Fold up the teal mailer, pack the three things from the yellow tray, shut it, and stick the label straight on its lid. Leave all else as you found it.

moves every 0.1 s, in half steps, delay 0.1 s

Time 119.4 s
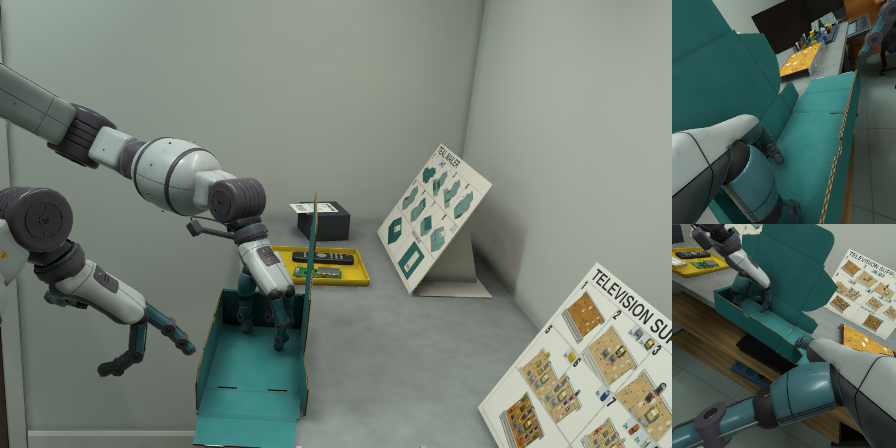C519 R428634476482598505596517520119t610468611i538677619m506564651e360629380 L483651536499600498424501565039t522483653i521401654m508445593e373586620

Li498487500
hold
Li498486500
Lt503497501
R507506501
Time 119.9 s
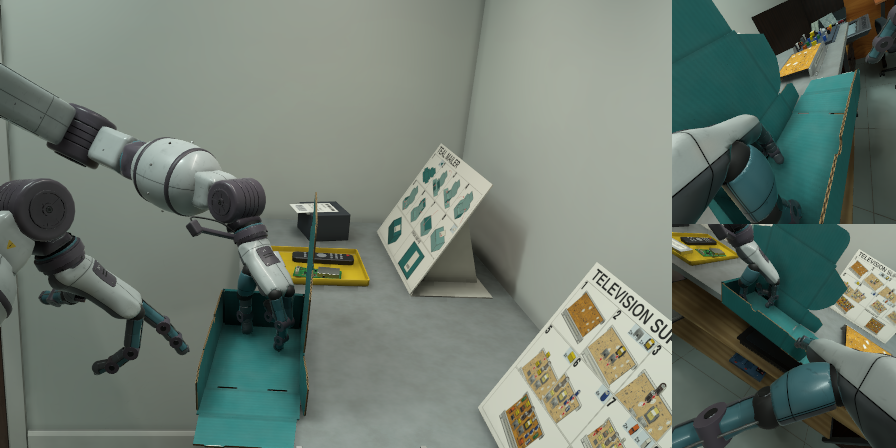C519 R428634477481598503596518521119t610468611i538677619m506564651e361629381 L483651536499600498424501565039t522483653i522401654m508445593e373586620

R510508500
hold
hold
R506504502 L500538500
hold
Rt499500501i499499501 Li498486500
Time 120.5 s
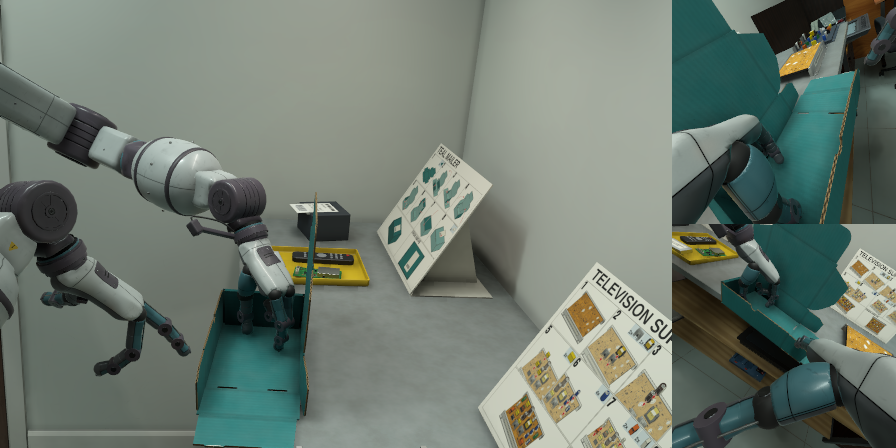C519 R428634477481598503596518521119t610468611i538677619m506564651e361629381 L483651536499600498424500565039t522483653i522401654m508445593e373586620

Rt489500511i496492509m500496495 Lt503498500
Rt465503526i490478520m501487478
Rt434510535i487467526m502487457
Rt427514527i489468522m502496452 Lt502499500
Rt449515515i493479512m501502469 Li497485500
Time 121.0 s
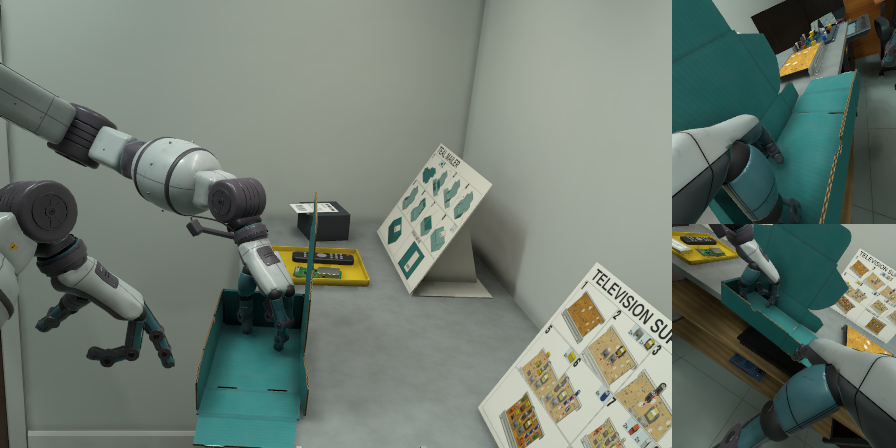C519 R428634477481598503596518521101t548476647i525646645m508550608e361629381 L483651536499600498424501565039t522483653i522401654m508445593e373586620

Ri497483507
Rt491504501i499490504m500502495
hold
Lt503500500
hold
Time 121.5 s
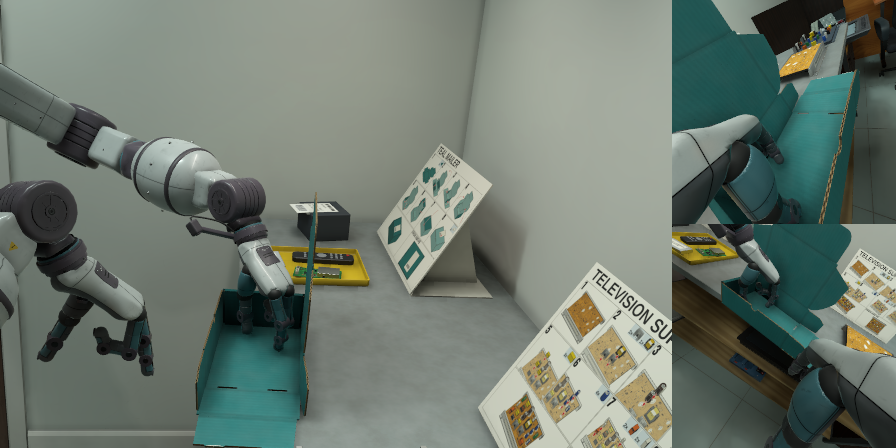C519 R428634477481598503596518521086t522486652i522629653m508554593e361629381 L483651536499600498424501565039t522483653i521401655m508445593e373586620

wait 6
Lt502500501i497484500
hold
Lt502501501
Li498484499
L502538501
hold
hold
Lt500498500i500496500
Lt500494499i501505499m500500498
Lt499489499i501510499m501501496
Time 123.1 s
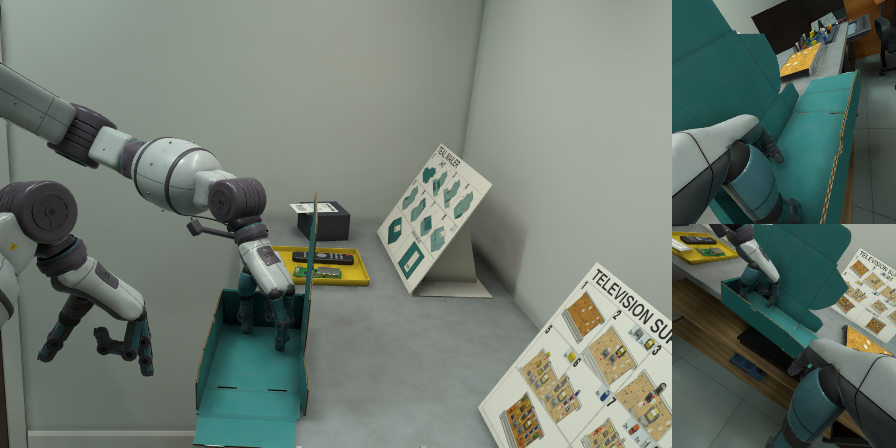C519 R428634477481598503596518521086t522486652i522629653m508554593e361629381 L483651536499600498424501565041t523483654i521399655m508445592e373586619

R531506507495498503500 Li501511499
R569512517489498507500 Lt499488499i501509500m500500496
R593514522488498508500 Lt500492499i501507500m500500496
R591510517492498507500 L497538503t500495499i501506500m500500496
R577504513 Lt500498500i501504501m500500496
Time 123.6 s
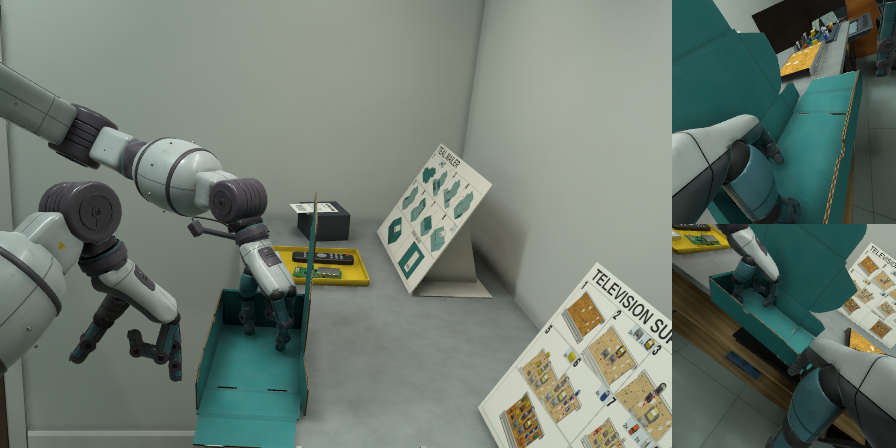C519 R443636480476597496595524521086t522486652i522629653m508554593e375629390 L484651535499600498424500564037t522481653i521402654m509446586e374586619

R568502511 Lt499498500i500502501
R563502520 Lt499499500m500499500
R563500528 Li501501500m500500502
R555500540i500502499 Lt500501500m500500504
R542502552 Li501500500
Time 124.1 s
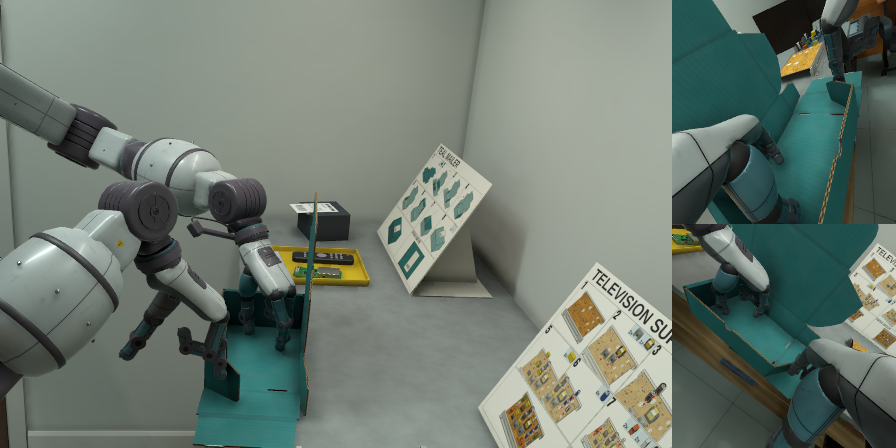C519 R458635485476597495595524521085t522486652i522628653m508554593e387628398 L484651535499600498423501564037t522481653i521402654m509446586e373586619

R524504563i500503499 Lm500500503
R508504566 Li500500501m500500503
R492504563
R476504558 Li500500501m500500502
R477504541
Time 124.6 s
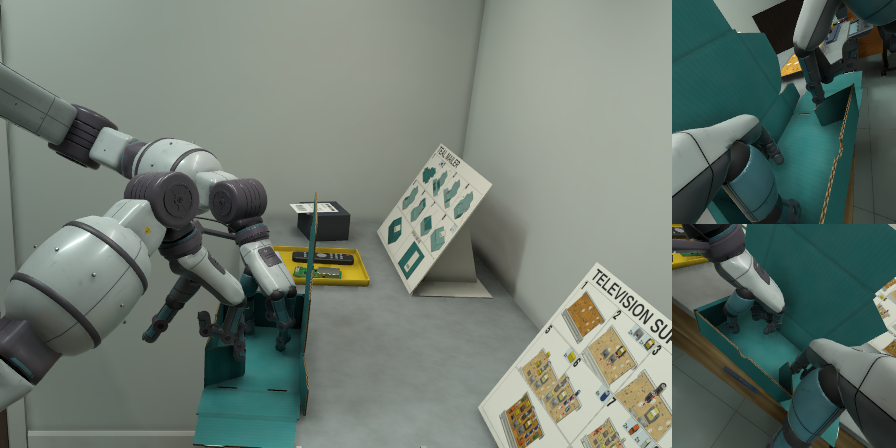C519 R459635501476597495595524521086t522486652i521631652m508554593e391630411 L484651535499600498423501564037t522482653i521402654m509446590e373586619

R490504522i501499500
hold
R504504501499500502500i501499500 Lm500500501
hold
Ri501498500
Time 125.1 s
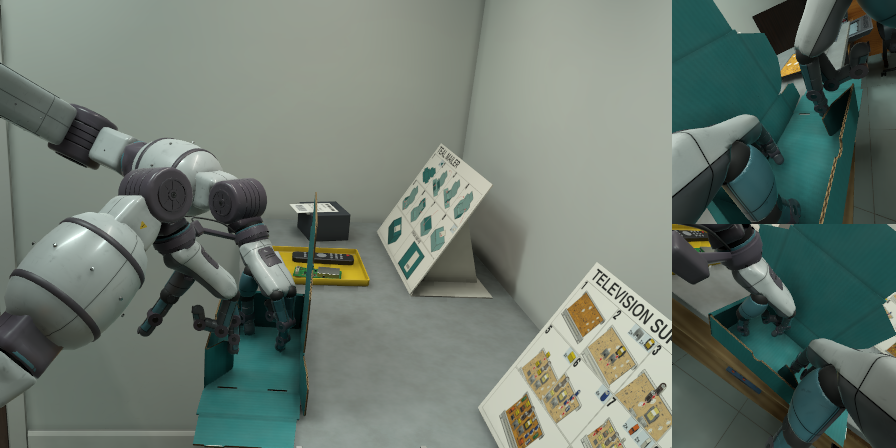C519 R457635503476597495595524521086t522486652i522630652m508554593e391631413 L484651535499600498423501564037t522482653i521402654m509446591e373586619

Ri501496501
Ri500495502
Ri500492503
R502502501i500492502
Ri500493502
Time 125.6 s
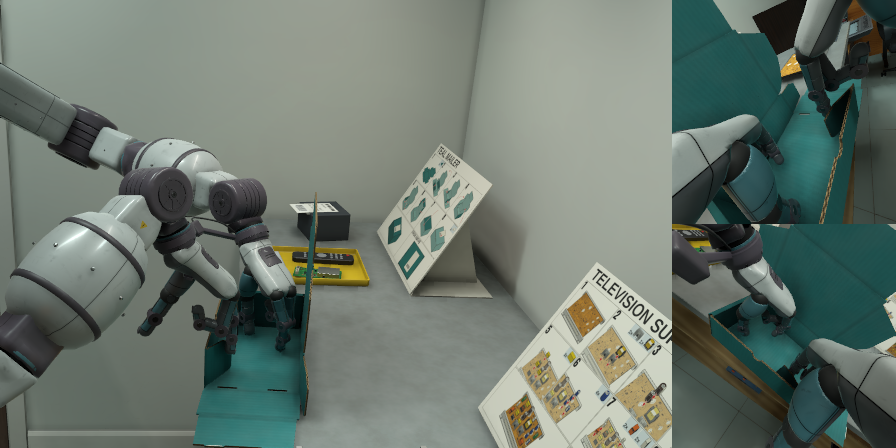C519 R457635503476597495595524521082t522486652i522623654m508554593e391631413 L484651535499600498423501564037t522482653i521402654m509446591e373586619

Ri500495501
Ri500496501
hold
hold
hold
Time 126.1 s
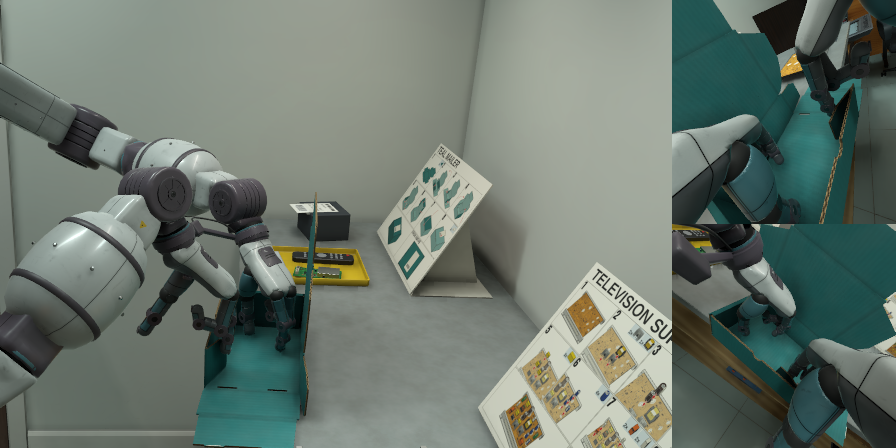C519 R457635503476597495595524521080t522486652i522619655m508554593e391631413 L484651535499600498423501564037t522482653i521402654m509446591e373586619

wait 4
Ri499498500
hold
R507502498
R527502470i500498501
R548500438500502500500i500498501
R552502414506506499500
R540502409511510499500i500508498
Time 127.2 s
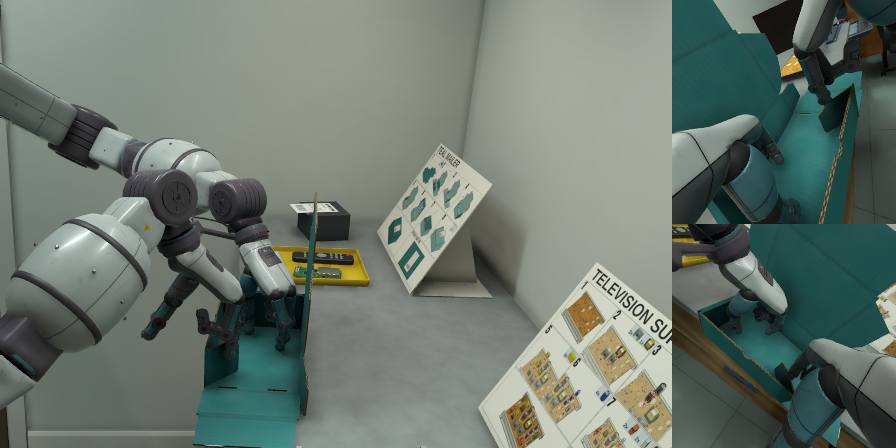C519 R462635495477597495595524520079t522486652i521617656m508554593e391629406 L484651535499600497423501564037t522481653i521402654m509446591e373586619

R531504414517518495500i500512497
R533504424522524492500i500511497
R546508440526526493500i500506498e449506458
R566510450528524494500
R586514467529520496500i500501500
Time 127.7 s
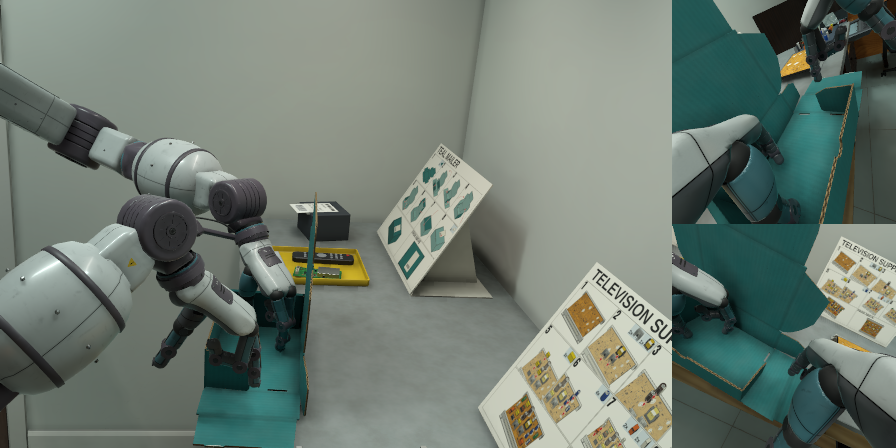C519 R472635477482597517598517507085t522486652i521629653m508554593e380630394 L484651535499600498423501564037t522481653i521402654m509446591e373586619

R596518483531516497500
R589518508527510499500
R569518530521504499500
R525512546513500503500
R481506549505498507500
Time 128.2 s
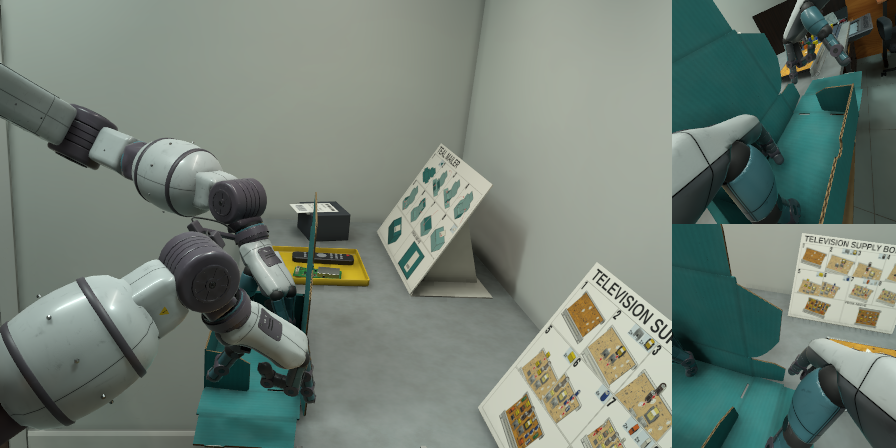C519 R492638478485590540599516502085t522486652i521629653m508554593e382631400 L484651535499600498423501564037t522482653i521402654m509446591e373586619

R453500539498496512500
R448496530495492516500
R456490529488490524500
R464488535483490527500
R472490550475492521500
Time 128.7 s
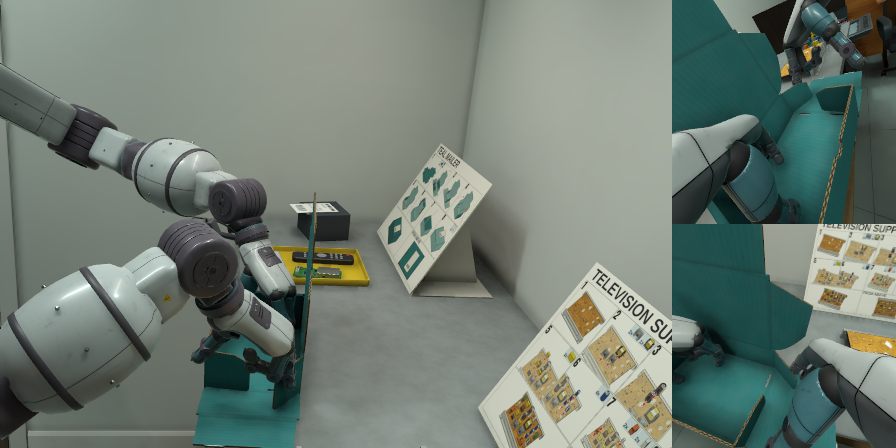C519 R479636486470589535595529506086t522486652i521630652m508554593e387631405 L484651535499600498423501564037t522482653i521402654m509446591e373586619

R477496564467496512500i501499501
R486498574465498505500
R497500577469498503500i501498501
R516502572480498502500
R530504565i501501500
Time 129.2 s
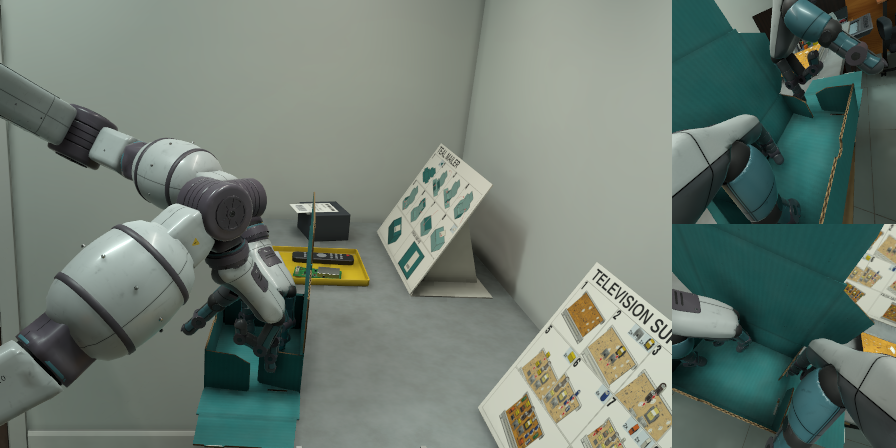C519 R474635501463592512593537499085t522486652i522628653m508554593e401627420 L484651535499600498423501564037t522482653i521402654m509446591e373586619

R526504541
hold
R506504502
Ri500502499
hold
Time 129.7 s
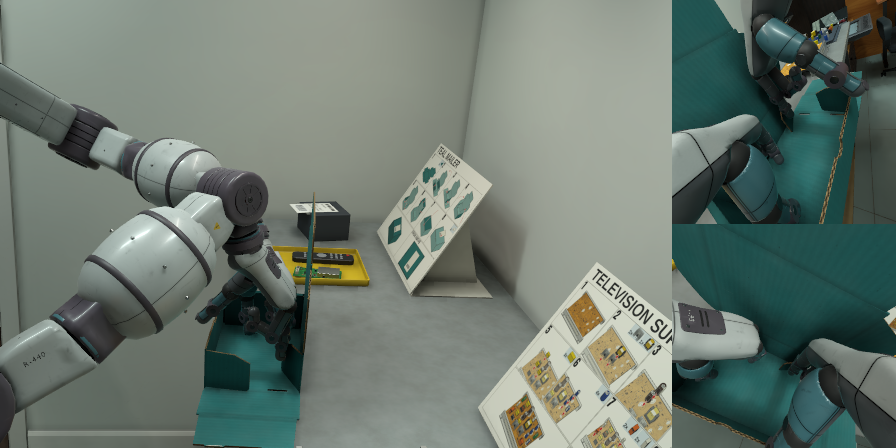C519 R478635508463592510593537498085t522486652i522628653m508554593e404626424 L484651535499600498423501564037t522482653i521402654m509446591e373586619

hold
R503504503i500505498
hold
R498504483502500501500t500503501i499497500
R490504446507500501500t500506502i499493501
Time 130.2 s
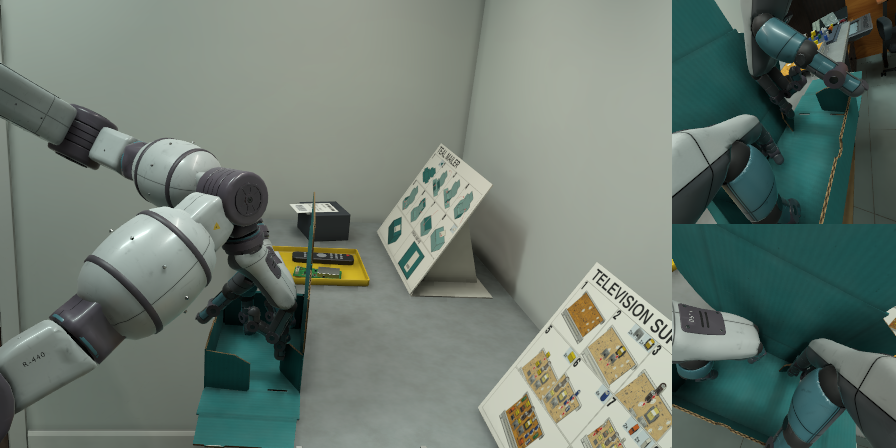C519 R478634508463592510593537498084t522486652i522626654m508554593e403626424 L484651535499600498423501564037t522482653i521402654m509446591e373586619

R486502416510500498500t500509501i500491500
R492498411509498492500t500511501i500493499
R500494428501496486500t500511500i500496498
R499492448490496481500t500510500i500495499
R490494461482494475500t500510500i500493500
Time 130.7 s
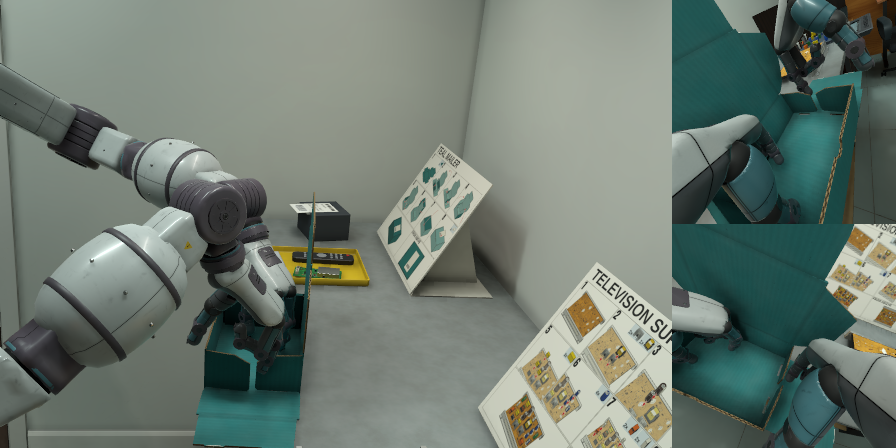C519 R475633489470594514595530502062t522501654i522612655m508554593e394628406 L484651535499600498423501564037t522482653i521402654m509446591e373586619

R477502461480492471500t500510500i500491500
R465510454486490470500t500510500i500490500
R452518451491488470500t500508500i500496500e430492405
R438528455496486471500t500502500i500497500e413490398
R421540464500486474500t500502500e394486402
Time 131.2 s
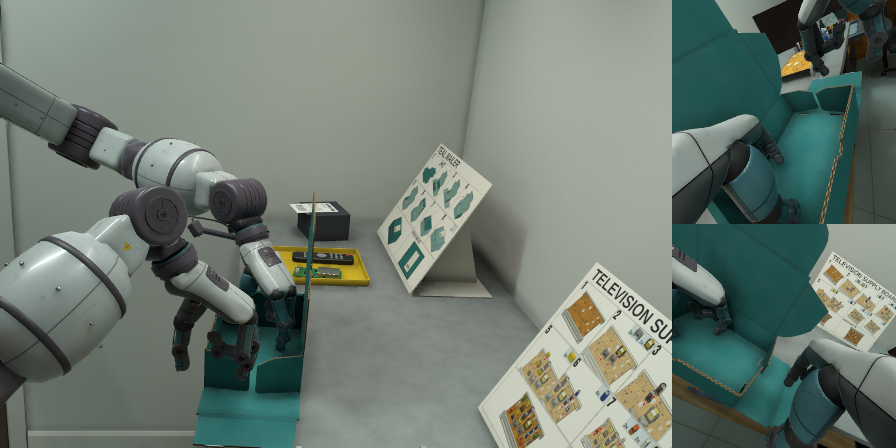C519 R467635477496600501600504507042t522515654i522601655m508554593e380626384 L484651535499600498423501564037t522482653i521402654m509446591e373586619

R411548469502488478500i500497500e382482404
R406552470504488480500t500510499i501488499m500500497
R409556470504488480500t500501500i500499500m501500500
R417562469504488480500i499503500m500500501
R436574468504490480500e394458434
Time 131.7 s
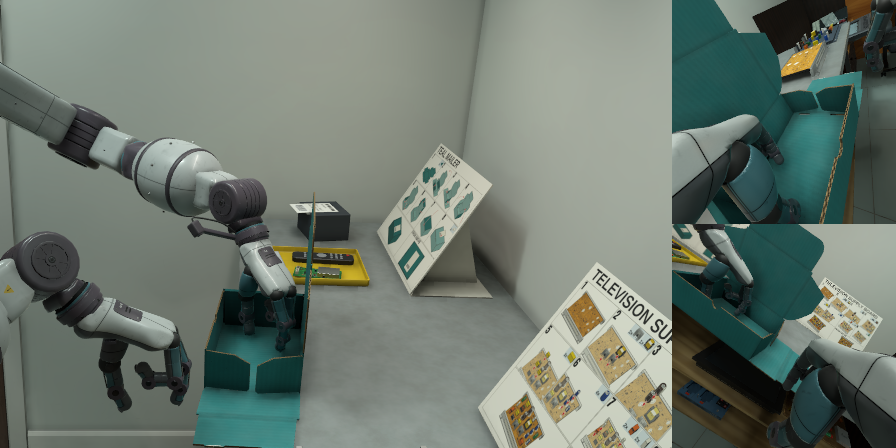C519 R445647469516599503597483517035t522519653i522595655m509554592e349618362 L484651535499600498423501564037t522482653i521402654m509446591e373586619

R458592469504496483500e404468456
R474606469503500484500e413480481
R482608468503500484500
R485590475503500487500
R491552485
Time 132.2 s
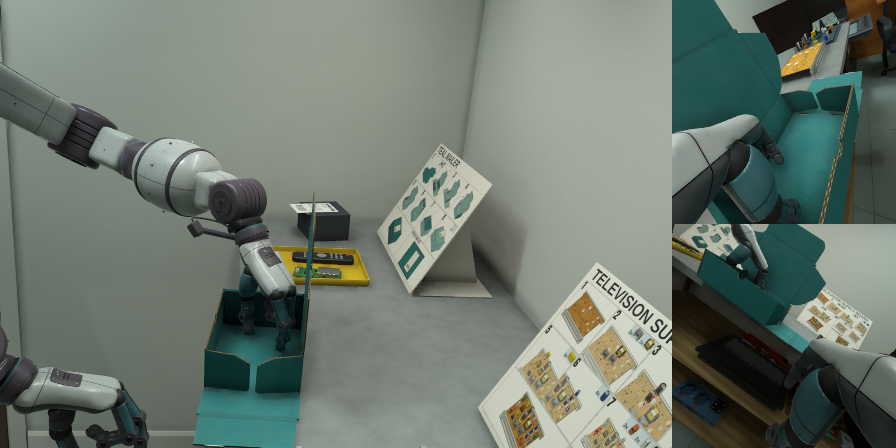C519 R436669461532595506593468520040t522516654i521599655m508554593e327613357 L484651535499600498423501564037t522482653i521402654m509446591e373586619

R501518496501500498500
hold
hold
Ri506517500
hold
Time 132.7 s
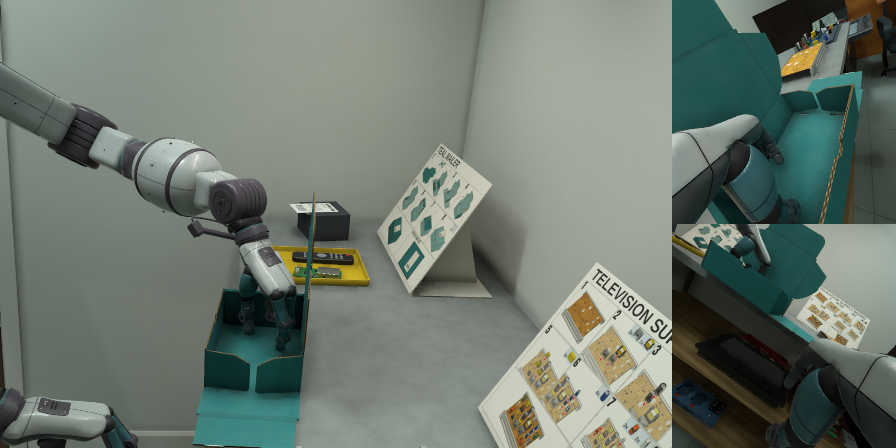C519 R436673460533594507592466520040t522516654i521600655m508554593e326613357 L484651535499600498423501564037t522482653i521402654m509446591e373586619

Ri507517499
Ri508517497
Ri506517496
Ri504517496
Ri502516494
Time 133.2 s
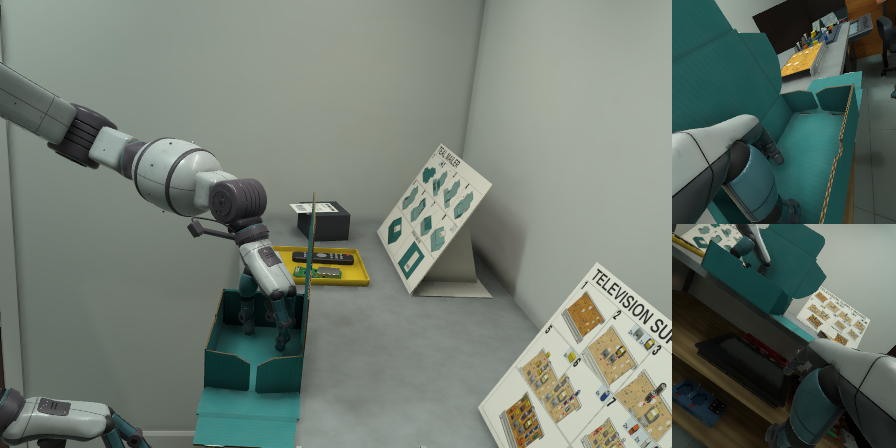C519 R436673460533594507592466519056t522516654i532630652m508554593e326613357 L484651535499600498423501564037t522482653i521402654m509446591e373586619

Rt500501500i502516493
Ri502515493
Ri501515492
Ri501511493
hold
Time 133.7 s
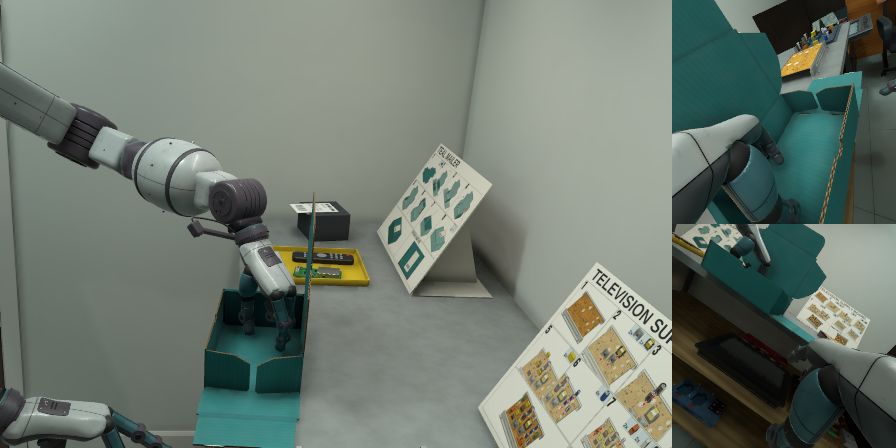C519 R436673460533594507592466519067t522517654i535655641m508554593e326613357 L484651535499600498423501564037t522482653i521402654m509446591e373586619

R507502501i501506495
R527504501i501506495
R550506502
R563506502i500506495e550512505
R558502501i500506495e548508501
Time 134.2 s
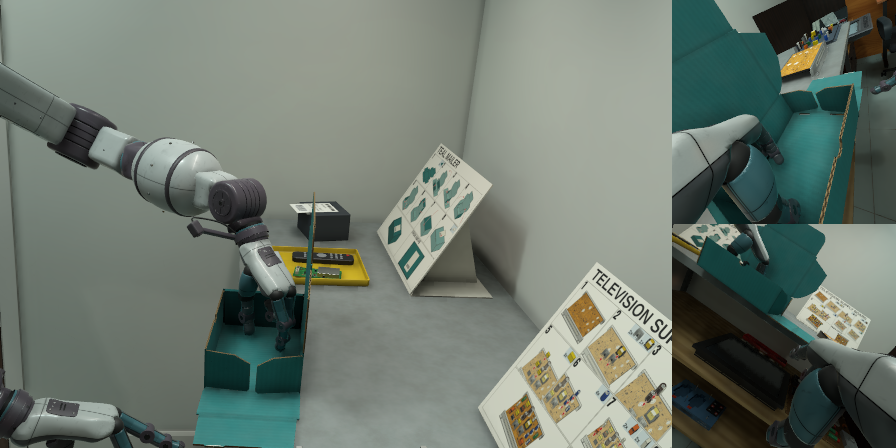C519 R442674460533594507592466519069t522517654i536659638m508554593e332615358 L484651535499600498423501564037t522482653i521402654m509446591e373586619

R540484499i500506495e538498492
R521462496502498501500i501506495
R508448499502496501500i501506495
R506444502503496503500i501506495
R506444505505494504500i500506495
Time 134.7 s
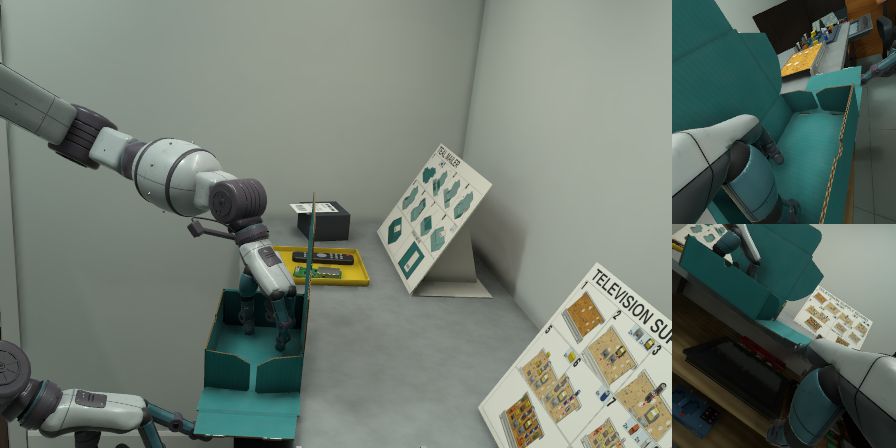C519 R448666460533594508592466521073t522517654i536666632m508554593e340612354 L484651535499600498423501564037t522482653i521402654m509446591e373586619

R505444509506494505500i499505494
R506446515505494504500i499505494e539478477
R505448522505492504500i500505494e542480483
R506450528503492505500i501506494
R508452532505492507500i502506494
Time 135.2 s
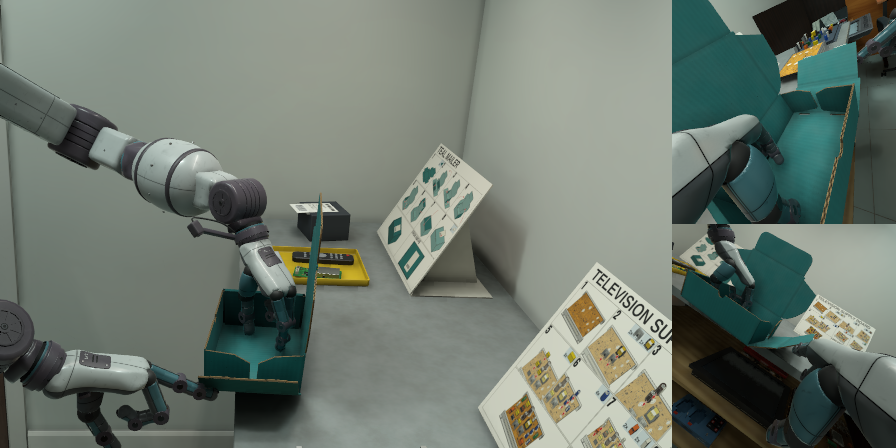C519 R448651463529595514592468525074t522517654i535669629m508554593e349607349 L484651535499600498423501564037t522482653i521402654m509446591e373586619

R508456538505494507500i503505494
R510460539504494508500i504505494
R512462543501496508500i505505494
R519464544499496507500i504505494
R526470541499498507500i502505494
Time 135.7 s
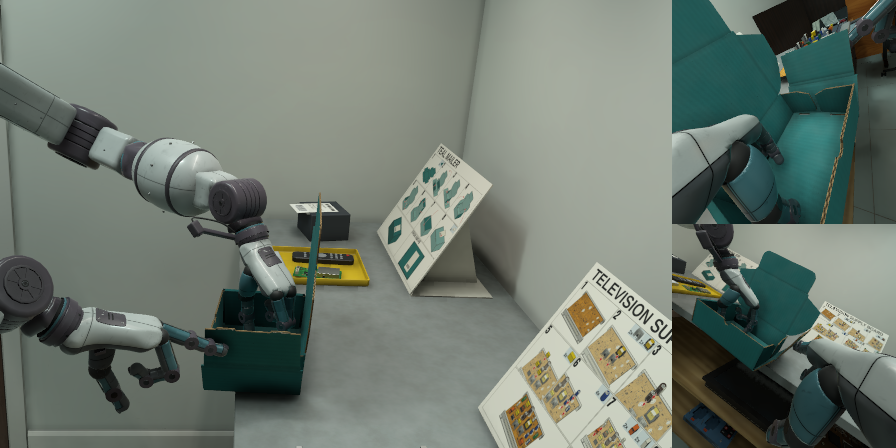C519 R449640473522596518592473528077t522517654i539675623m508554593e360610354 L484651535499600498423501564037t522482653i521402654m509446591e373586619

R535476533i500505494
R547486525i497505494
R557492515499502502500i496505494e547510528
R561494514499504502500i495504495e547508528
R562496512
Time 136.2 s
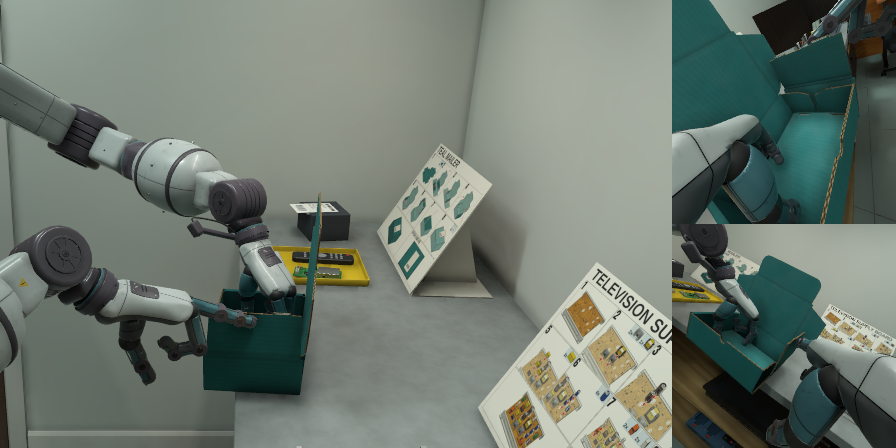C519 R459634479520597517593476528080t522517654i535681616m508554593e372614362 L484651535499600498423501564037t522482653i521402654m509446591e373586619

R561496514498502499500i501500500
R558498511498502499500i506494508
R538500507i509488514
R517500504i510487514
Ri507489511
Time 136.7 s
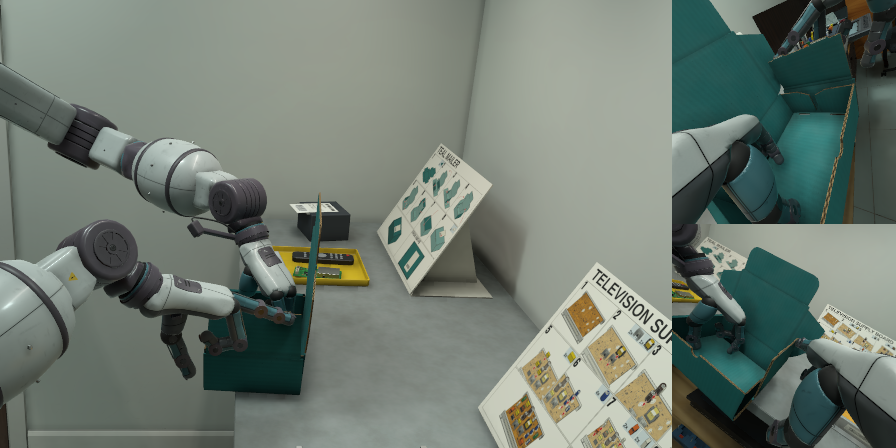C519 R471633482520597516593476527077t522517654i540674624m508554593e379615367 L484651535499600498423501564037t522482653i521402654m509446591e373586619

Ri502494506
Ri495501499
Ri485489508
Ri480451524
Ri485448524
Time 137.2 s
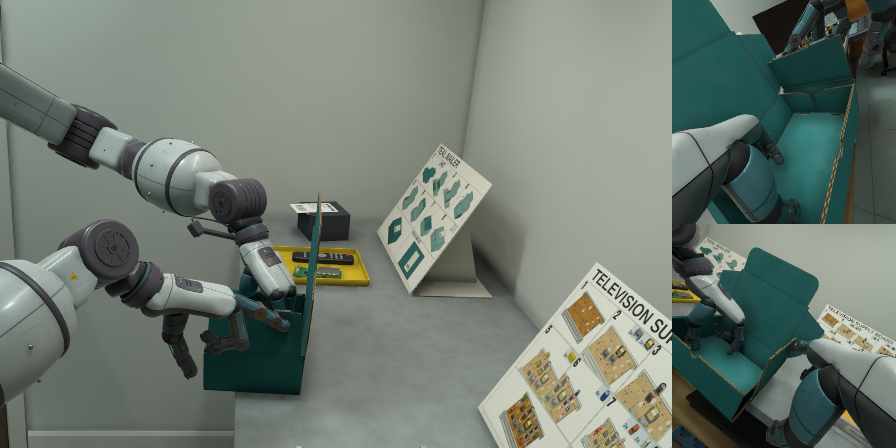C519 R471633482521597516593475526071t522517654i533662634m508554593e379615367 L484651535499600498423501564037t522482653i521402654m509446591e373586619

Ri493458514
R506502505i499479503
R516490515497492503500i500487500
R529478528496486505500i500489500
R538470536498480506500t500502499i500500501m500500499
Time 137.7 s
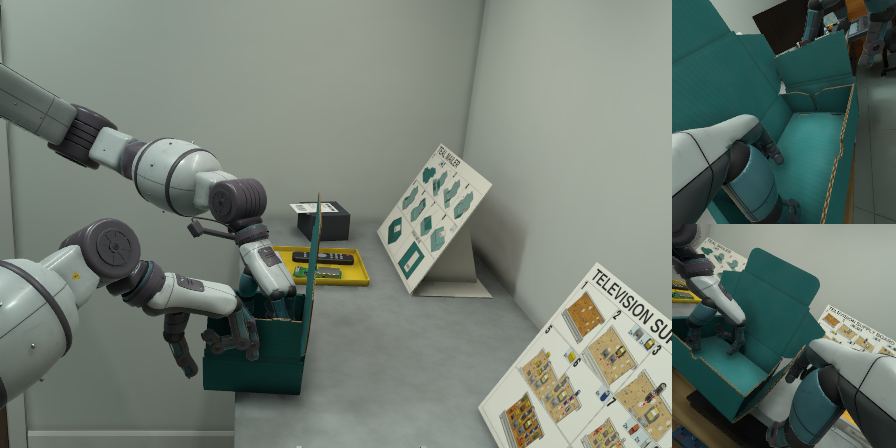C519 R472631483519597516593477530043t522517654i522606655m508554593e384614369 L484651535499600498423501564037t522481653i521402654m509446591e373586619

R538474539499478504500t500511499i500495501m500500497
R541478536500472503500t501521497i502485499m500499496
R542486534501466498500t502529494i503472496m500500496
R543500530502464494500t500490501i500501499m500500502 L496540505
R537514530506464489500i498512501
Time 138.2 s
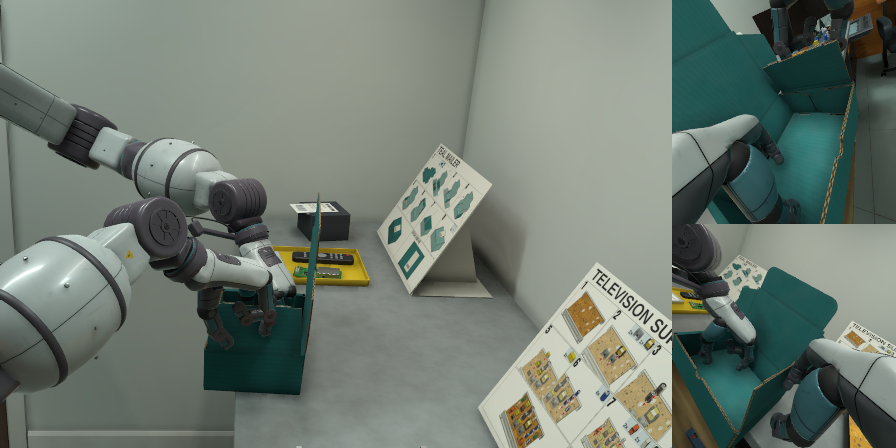C519 R481625492515597518583478552008t523541650i523584653m508554589e398608370 L484651535499600498423501564037t522482653i521402654m509446591e373586619

R533528529507466485500i497520502m500500503
R531536528507468482500t499491500i498515500m500500501
R526548529505472484500i499511500
R523548526504476488500i500507500
R515536517502484494500i501503500
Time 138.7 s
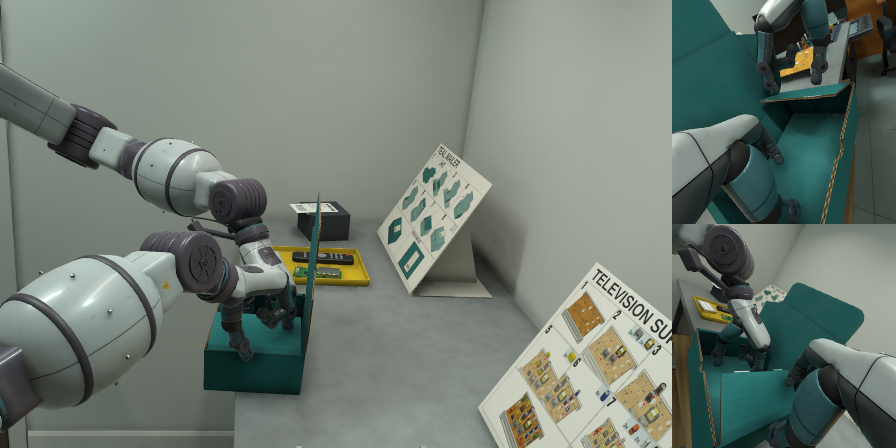C519 R488632500522594526561466571042t522517653i520605654m508554592e402604369 L484651535499600498423501564037t522482653i521403654m509446591e373586619

Rt500505500
Rt502517499i502486500m500500498
Rt503529496i503473498m500499496
Rt504536493i504466496
Rt504529495i503480497m500500496
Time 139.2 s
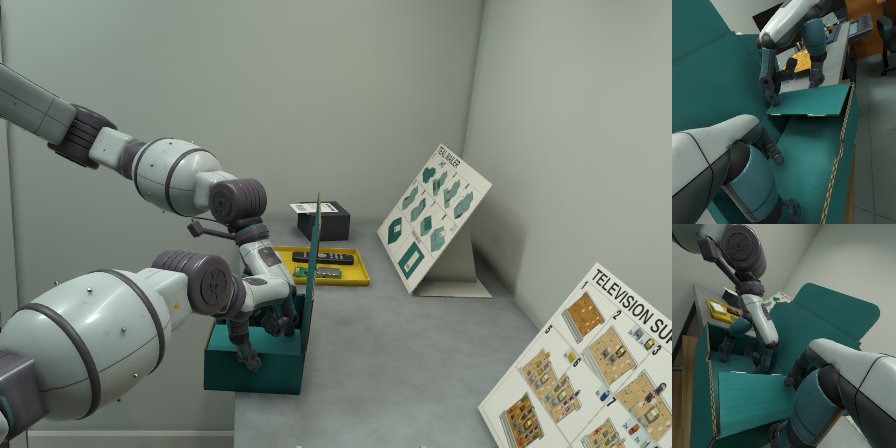C519 R488635501522594528557465574030t520521653i523590654m508554590e402603368 L484651535499600498423501564037t522482653i521402654m509446591e373586619

R508502509t504526495i501490498m500500496
Rt504516498i499503501m500500496 L492538501
Rt504512499i498508502m500500496
Rt504508499i498510502m500500496
Rt505507499i499510501m500500496
